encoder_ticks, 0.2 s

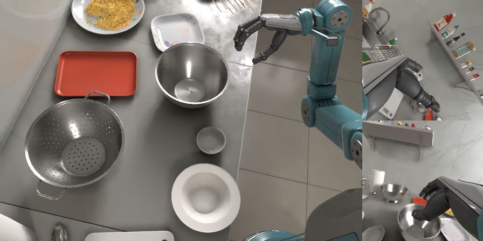R joints -3 38 93 118 91 -98 8, 259 -549 240, 62 34 -70, 77 -40 49, 43, tips 15 18 124, 21 75 125, 4 77 125. L joints 97 28 -27 127 58 -94 146, 429 64 526, 35 -94 1, -91 -34 25, 96, tips 15 12 123, 21 -106 124, 4 -106 125. Torso joints 305. Camera 549 -45 886, -13 -45 -88, -99 14 7
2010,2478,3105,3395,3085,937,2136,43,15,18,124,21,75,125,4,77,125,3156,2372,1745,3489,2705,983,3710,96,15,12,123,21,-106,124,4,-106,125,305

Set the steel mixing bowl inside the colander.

1986,2481,3089,3379,3059,926,2031,27,15,21,124,21,73,125,4,75,125,3156,2372,1745,3488,2705,983,3710,96,15,12,123,21,-106,124,4,-106,125,305
